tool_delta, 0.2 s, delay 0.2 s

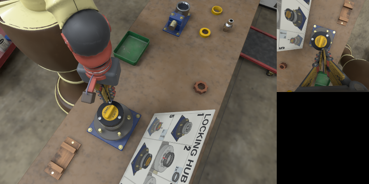R -88 536 227, 0 100 -1, -99 1 16, 4. Camera 726, 1 91 40, 100 -1 0

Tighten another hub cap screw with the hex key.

R500502504500500464496
